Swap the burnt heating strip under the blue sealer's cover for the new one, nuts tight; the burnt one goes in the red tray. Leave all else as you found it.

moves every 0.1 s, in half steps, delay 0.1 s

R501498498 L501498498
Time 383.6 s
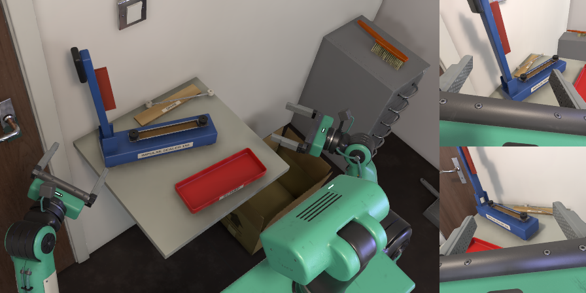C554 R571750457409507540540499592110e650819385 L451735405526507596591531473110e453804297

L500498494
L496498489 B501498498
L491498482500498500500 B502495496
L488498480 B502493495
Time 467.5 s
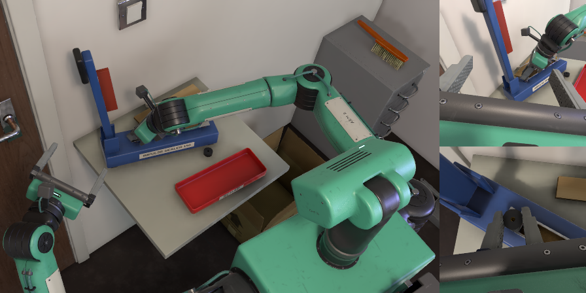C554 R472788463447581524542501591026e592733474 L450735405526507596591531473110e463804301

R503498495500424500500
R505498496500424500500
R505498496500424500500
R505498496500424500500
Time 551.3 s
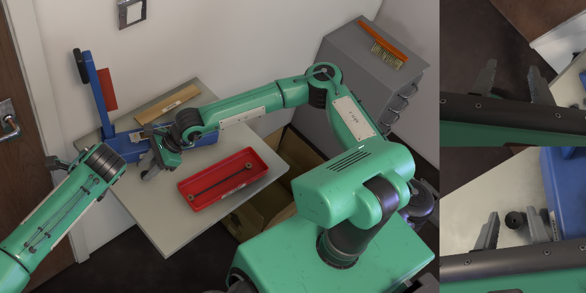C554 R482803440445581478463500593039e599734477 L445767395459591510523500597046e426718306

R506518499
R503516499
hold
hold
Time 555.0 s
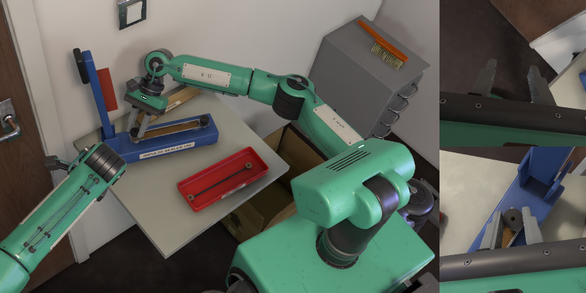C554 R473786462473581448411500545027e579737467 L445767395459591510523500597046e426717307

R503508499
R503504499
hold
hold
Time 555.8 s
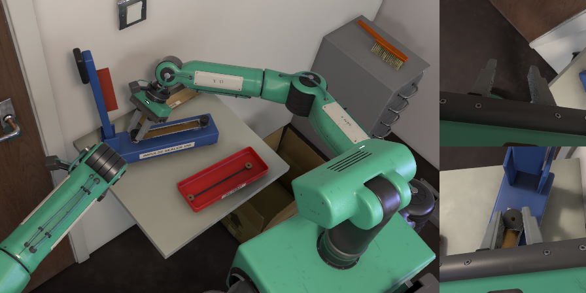C554 R473788462456581461433500574027e588738472 L445766395459591510523500597046e426717307

R501502503500578500500e529432517
R502502504500572500500
R502502504500568500500
R503502502501566498500e482442488
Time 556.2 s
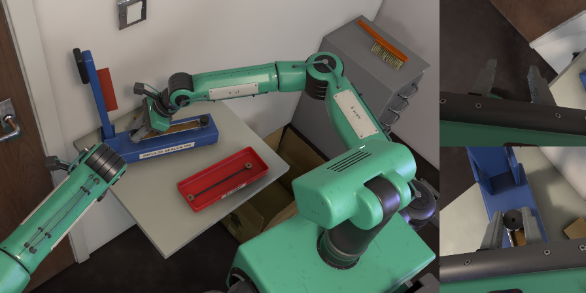C554 R472788462441580491485500599026e596724476 L445767395459591510523500597046e426718306

R505502503499566497500e476482489
R505502503498570499500e473508489
R505500503500578500500
R505500503500584500500
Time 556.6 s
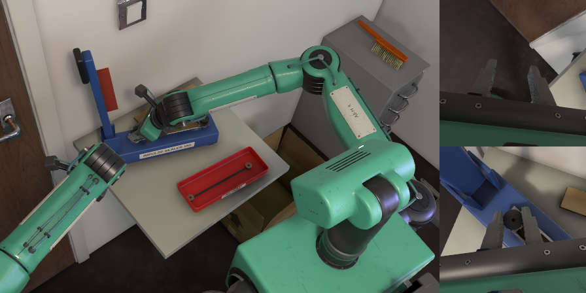C554 R472788463446581522537500593026e591717473 L445767395459591510523500597046e426717306

R506500502499586502500
R506500502499588502500
R507498500499588502500
R506498499501568503500
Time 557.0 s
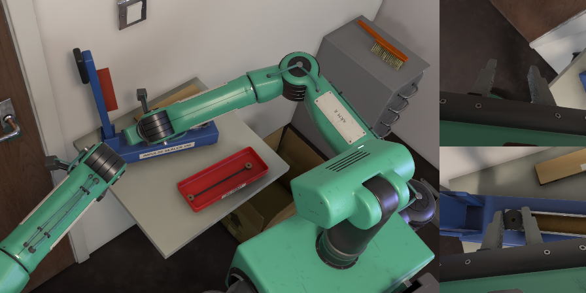C554 R473788464471581551586499550026e577717466 L445767395459591510523500597046e426717307

R504498498501532503500
R504498498499508502500
hold
hold
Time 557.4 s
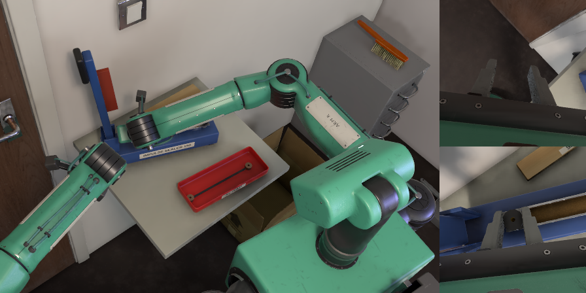C554 R474788464483581556595500530026e569719461 L445766395459591510523500597046e426717307

R502498497500494500510
R502498497500482500500e512492508
R501498498499450502500
R498498499498416499500
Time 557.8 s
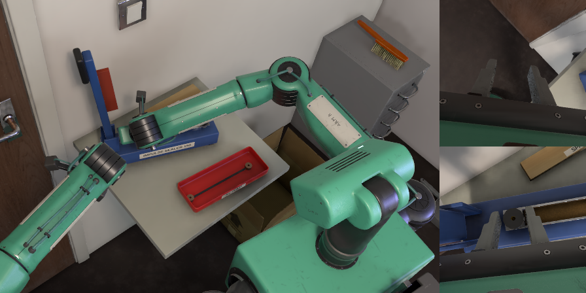C554 R473788464477581554591499541036e571718461 L445767395459591510523500597046e426718307

R501498498498402499500
R501498496499402502500e579502543
R499498494499412502500e556496528
R499496494500422500500
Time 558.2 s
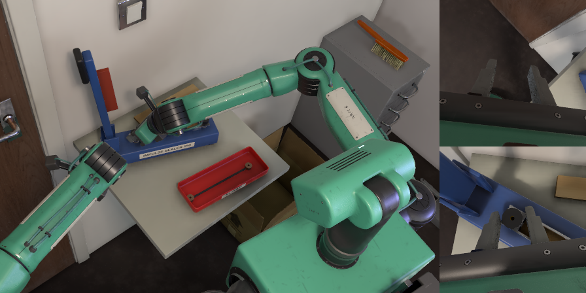C554 R473789463447581525543500590036e587717471 L445766395459591510523500597046e426717307

R501496496500428500500
R502498497500432500500
R502498497499432502500
R503498495500430500500e503582502
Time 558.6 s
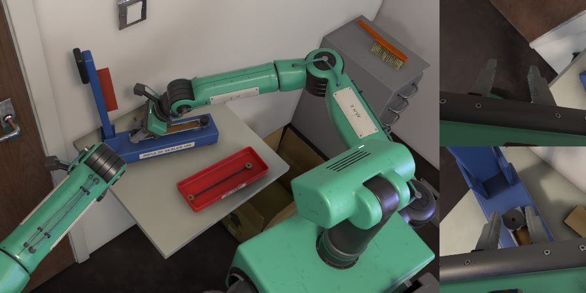C554 R473788463442581494490500599036e595720475 L445767395459591510523500597046e426718306

R503496495500424500500e482608491
R506500494500418500500e462596477
R506502494500410500500e433556463
R506496494500404500485
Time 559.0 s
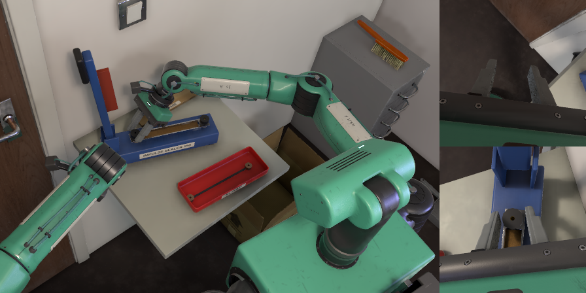C554 R473788462455581462436500577036e592740474 L445767395459591510523500597046e426718306

R504498493500434500500
R502498497501482503500
R501498498502530501500
R499498502503566499500
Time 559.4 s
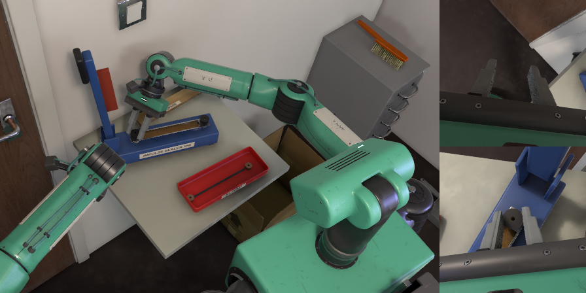C554 R473788462470581449414501551027e580742467 L445767395459591510523500597046e426717307

R501500503502582501490
R501500506502586501500
R502500504500582500500
R502500504500576500500
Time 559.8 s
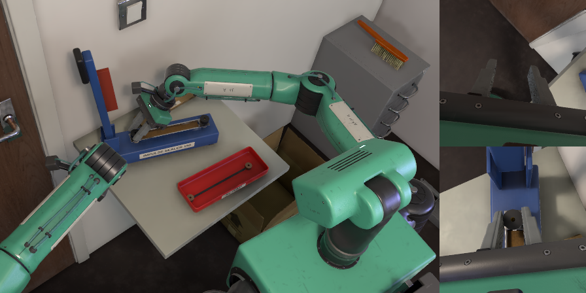C554 R473788462446581476459500591026e594739474 L445766395459591510523500597046e426717306

R502500504500574500500e502466504
R503500502500574500500
R505500503500576500500
R505500503500578500500
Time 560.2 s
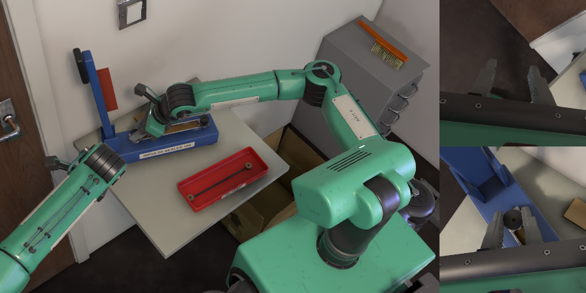C554 R472788463442581509516500599026e596731476 L445767395459591510523500597046e426717306

R505500503500584500500
R506498502502586501500
R506498502502586501500
R506498502500586500500
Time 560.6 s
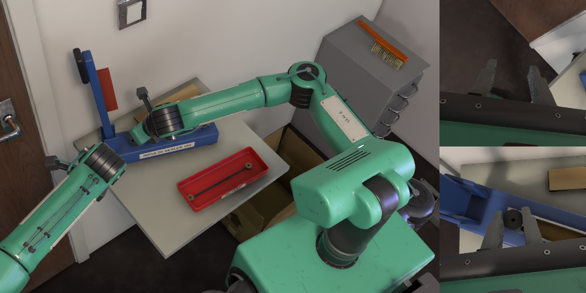C554 R473788464459581542572500570026e585729471 L445767395459591510523500597046e426717307

R507498500502578501510
R506498499502542501500
R502498497500500500500
R502498501500452500500
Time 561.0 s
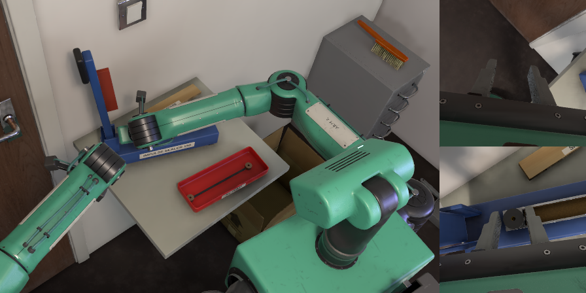C554 R474788464481581556594500533036e572730463 L444767395459591510523500597046e426717307

R498498499500416500500
R499498497500402500500
R499498494500400500500
R500498493498406499500e561496528
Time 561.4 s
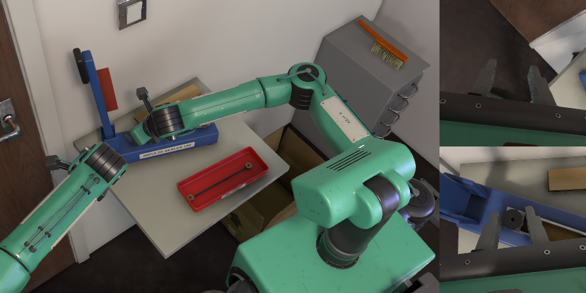C554 R473788464453581534558499582036e585730471 L445766395459591510523500597046e426717307

R500498493497416501500e543488519
R501496496499422502500
R502496497499426502500
R503496495499428502500
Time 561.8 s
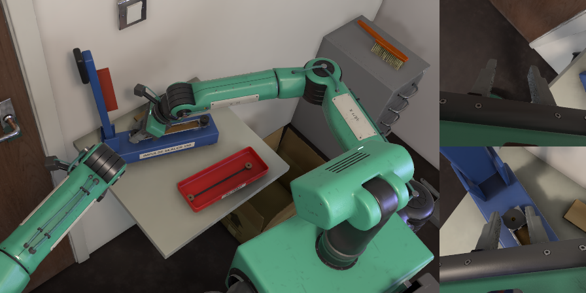C554 R473788463442581499498500600036e596729476 L445766395459591510523500597046e426718306

R503498495500424500500
R503498495500420500500
R503498495500418500500e449546471
R504498493500410500500
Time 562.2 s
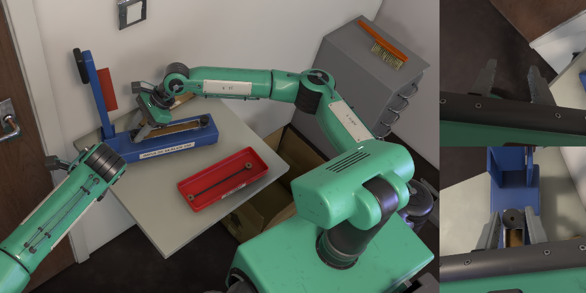C554 R473788462452581467443500582036e594738474 L445766395459591510523500597046e426718306

R507498493500412500500
R506498494501446503500
R504498498501482503500
hold
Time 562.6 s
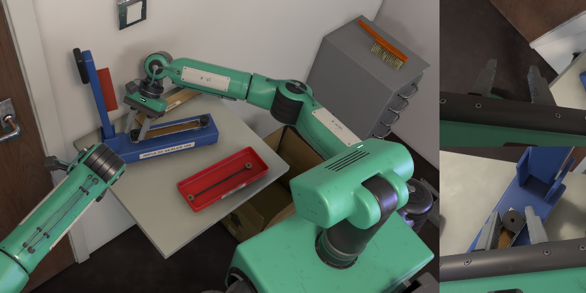C554 R473788461473581447411500545036e579741466 L444767395459591510523500597046e426717306

hold
R503498499501506498485
R502498501501518498500
R501498503502544501500
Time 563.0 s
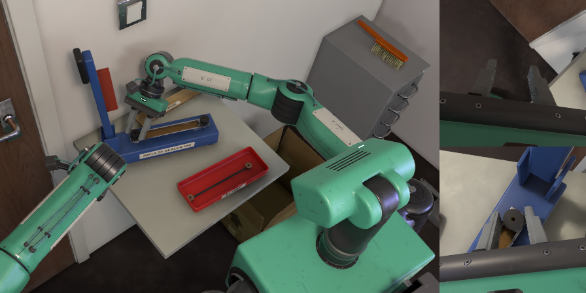C554 R473788461472581448412501548027e579741466 L445767395459591510523500597046e426717307

R501498503502572501500
R501498506502586501500
R503498507500586500500
R504498505500580500490
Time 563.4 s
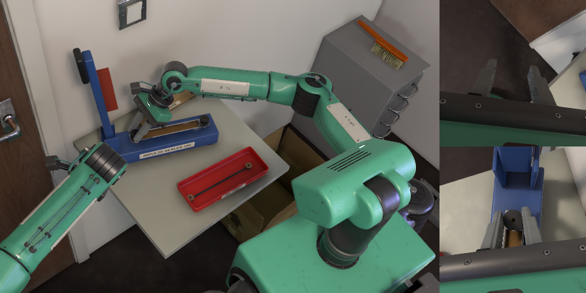C554 R473788462449581471450499586026e592740473 L445766395459591510523500597046e426717306

R504498505500576500500
R505500503500574500500e499470502
R507498504500574500500
R507498504500576500500
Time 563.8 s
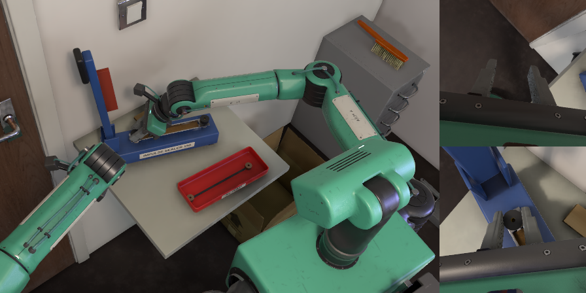C554 R472788463441581504506500600026e597732476 L445767395459591510523500597046e426717306

R507498504500580500500
R508498503500584500500
R508498503500586500500
R509498501502588501500
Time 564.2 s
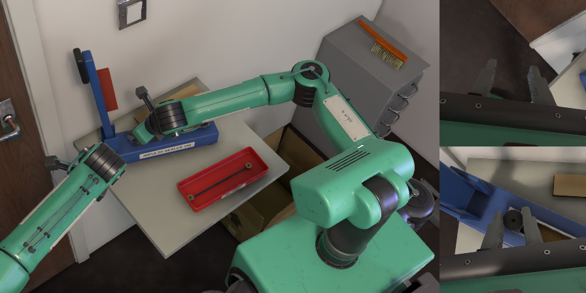C554 R473788464455581537563499578026e588729472 L444767395459591510523500597046e426717306

R509498501501588503500
R508498498501570503510
hold
R502498497500486500500
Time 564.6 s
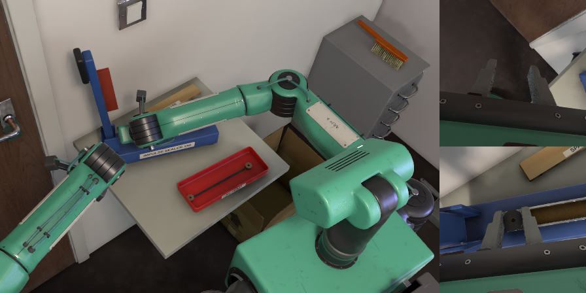C554 R474788465481581556595499533026e573730463 L444767395459591510523500597046e426717307

R502498497498440499500
R501498496498408499500
R501498496498398499500
R501498496500402500500e572496536
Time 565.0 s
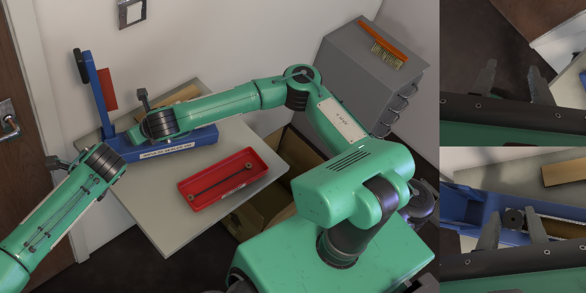C554 R473788464457581540568499574036e582730469 L445766395459591510523500597046e426717307

R499498494500412500500e554488524 Le499504502
R499496494500418500500
R501496496500422500500
R503498495499426502500
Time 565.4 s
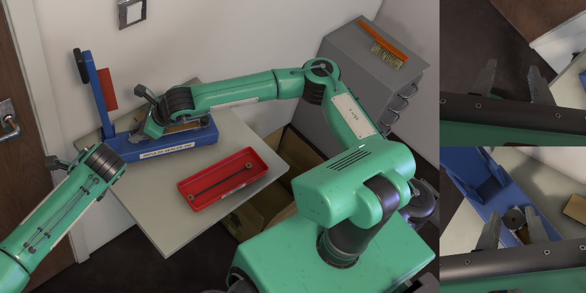C554 R473788463442581505508499600036e595729475 L445766395459591510523500597046e426718306

R505498496499428502500
R505498496500424500500
R503498492500420500500e458550480
R504498493500414500500e439542469
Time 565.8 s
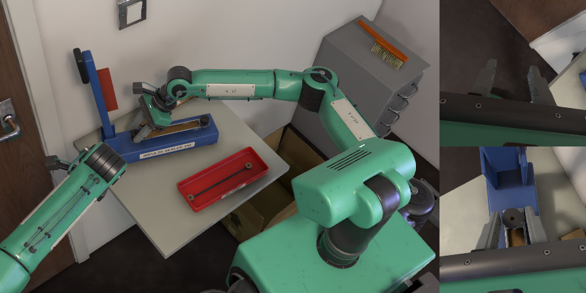C554 R473788463448581473453500588036e596736475 L445766395459591510523500597046e426718306

R506498494500406500500
R505496496500420500500
R505498496500458500500
hold
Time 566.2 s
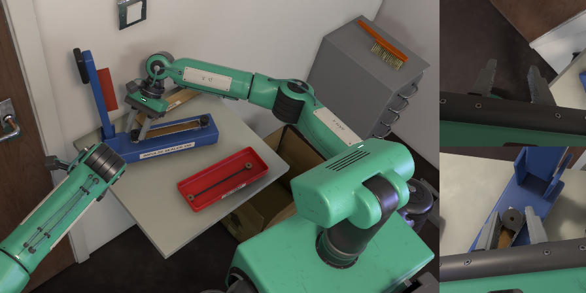C554 R473788462473581448411501546036e580741467 L444767395459591510523500597046e426718306

R506496499502500501500
hold
hold
hold
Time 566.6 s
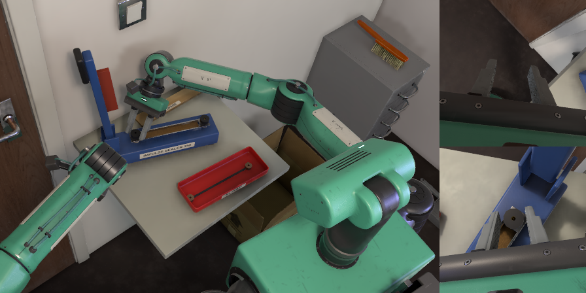C554 R474788461474581448411500545036e579741466 L445766395459591510523500597046e426718307

R502498501500506500485
R502500501500516500500
R502500501502544501500
R501498503502574501500
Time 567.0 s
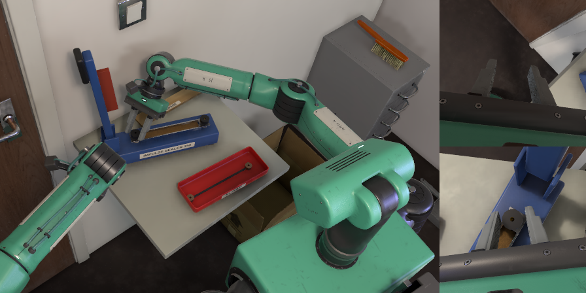C554 R473789462469581451416500554036e580741467 L445767395459591510523500597046e426718306

R501498503499584502500
R501498503499584502500
R501498503500580500500
R499498504500576500500
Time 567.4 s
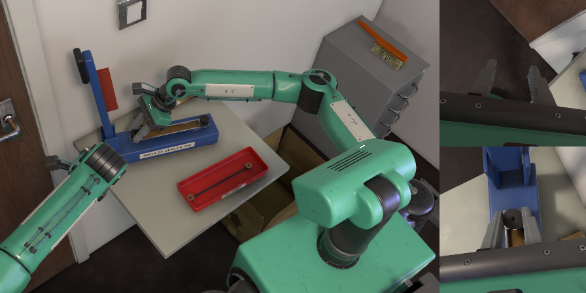C554 R473789462445581479464500593026e595738475 L445766395459591510523500597046e426718306

R501498503500574500491e497474501
R502498504499574502500
R502498504501576503500
R502496504500580500500
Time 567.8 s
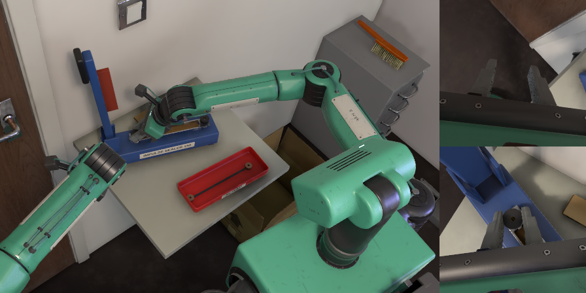C554 R473789463443581512520500598026e596731476 L445767395459591510523500597046e426718306

R502496504500584500500
R504496505502586501500
R505496503502588501500
R505496503502588501500
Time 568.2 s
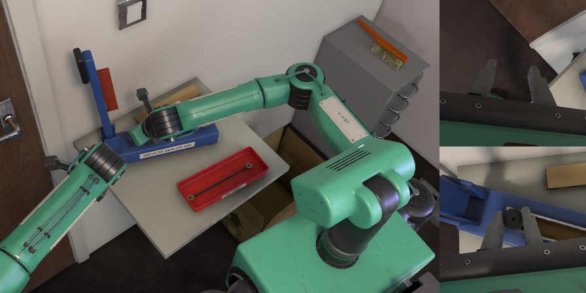C554 R473789464461581544575500566026e584730471 L445767395459591510523500597046e426718307

R504496501502570501510
hold
R500496500500486500500
R502498501500440500500e553492535
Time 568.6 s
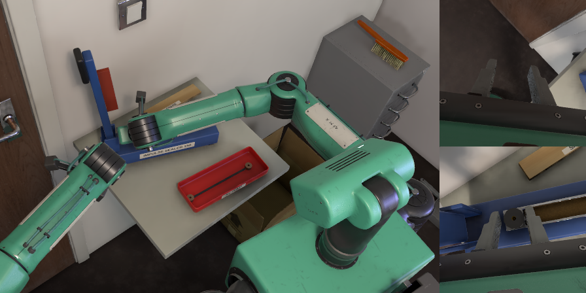C554 R473789464480581556594499535036e572731463 L445767395459591510523500597046e426718307

R501498498500410500500
R501498496498400499500
R499502494498402499500
R499500494500410500500e551492524
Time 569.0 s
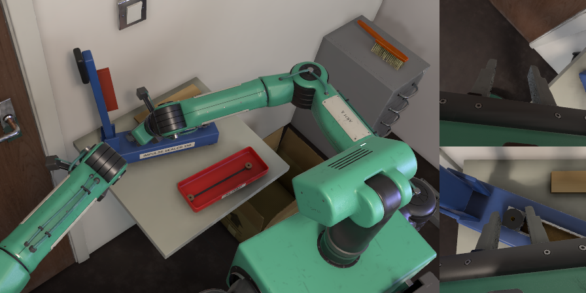C554 R473788464451581531553499585036e587730472 L445766395459591510523500597046e426717307

R501498496500418500500
R501494496498424499500
R502496497498426499500
R504500498500426500500
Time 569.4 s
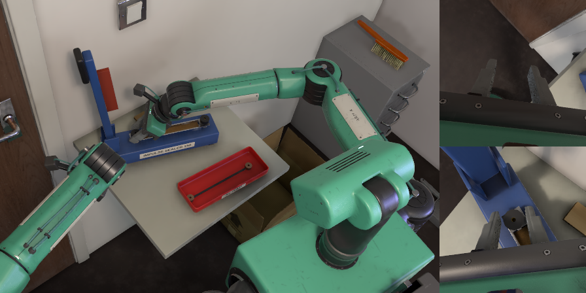C554 R472788463442581497494500600036e596730476 L445766395459591510523500597046e426718306

R503500495499424502500
R503498492499420502500
R504498493500416500500e439538469
R506496494501408498500e411522453
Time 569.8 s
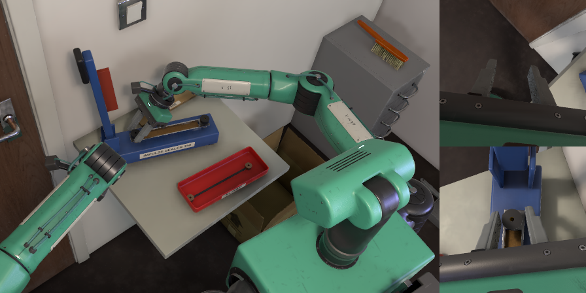C554 R473789462454581464439500579036e593739474 L445766395459591510523500597046e426718306

R506496494500420500500
R506498494499458502500
hold
hold
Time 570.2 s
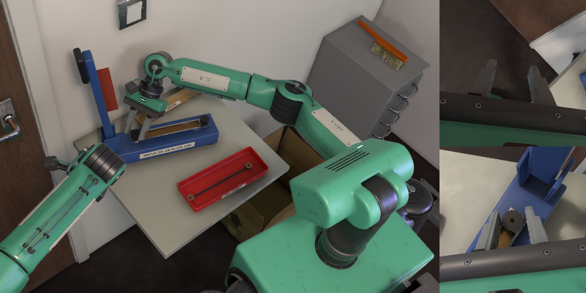C554 R473789461474581447411500545036e579741466 L444767395459591510523500597046e426718306

hold
R500498500502506501485
R500498500502516501500
R502498501503544499500
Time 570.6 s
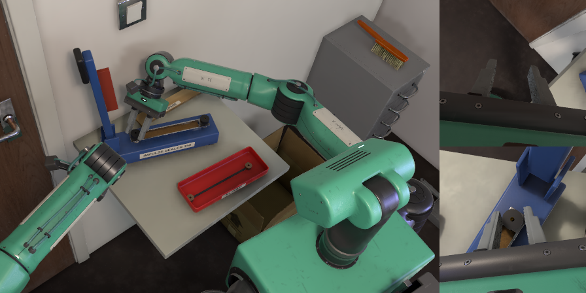C554 R473789461472581448412500548026e579741467 L445767395459591510523500597046e426718307

R499498504503572499500
R501498506502584501500
R501498506501586503500
R501498506499580502490
